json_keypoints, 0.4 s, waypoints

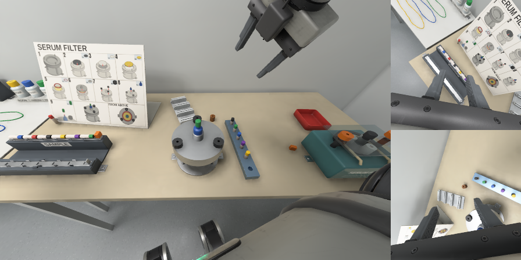R 362 -264 288, 57 -8 -82, -79 -32 -52, 70. L 460 312 315, 56 12 -82, 32 -94 8, 40. Base. Head -22 46. Camera 115 -30 384, 65 -26 -72, -37 -93 0
{"right": {"points": [294.2, -255.1, 386.1, 397.6, -249.8, 310.7, 326.4, -278.8, 264.4]}, "left": {"points": [393.2, 297.6, 413.5, 469.9, 283.8, 317.4, 450.7, 340.5, 312.7]}, "base": [0.0, 0.0, 0.000], "head": [-0.379, 0.801]}

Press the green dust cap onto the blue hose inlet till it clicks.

{"done": true}
